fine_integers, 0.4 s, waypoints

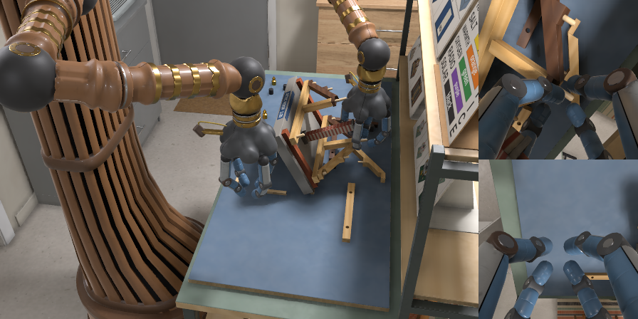R 526 -407 240, 0 0 -100, 70 71 0, 27, tips 0 -24 179, 23 0 179, 0 23 179, -23 0 178. L 767 -8 117, -3 7 -100, 24 97 6, 36, tips 0 29 178, 9 6 169, 0 -28 178, -28 0 179. Base. Camera 758 -1334 1052, -21 77 -61, 97 22 -5
52635,-40705,24043,11921,29058,-21,2701,0,-2358,17880,2306,34,17858,49,2303,17882,-2350,-33,17846,76654,-778,11676,-3690,-30789,-1001,3649,0,2854,17849,896,605,16902,26,-2754,17836,-2777,46,17890,0,0,0

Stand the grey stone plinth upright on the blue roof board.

52246,-40795,24243,11873,29106,45,2744,0,-2426,17897,2341,34,17874,49,2341,17899,-2385,-34,17862,77583,-358,7076,-2452,-31370,-76,3574,0,2860,17848,3192,-98,18156,26,-2763,17833,-2768,44,17893,-18,16,-3
